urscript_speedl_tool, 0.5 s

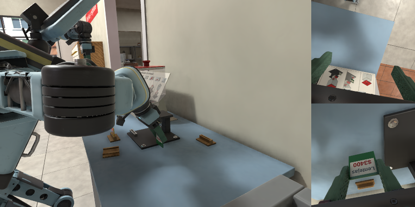R 2 271 607, 41 88 22, -46 0 89, 49. L -386 23 1043, 0 100 0, -45 0 89, 110. Base. Camera 338, -1 24 97, 100 4 0

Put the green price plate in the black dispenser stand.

speedl(in_tool([0.064, 0.205, -0.057, 0.00, 0.00, 0.00]), a=5) # right
rq_move(165) # right
speedl(in_tool([0.000, 0.000, 0.000, 0.00, 0.00, 0.00]), a=5) # left
rq_move(0) # left
set_base([0.000, 0.000, 0.000])
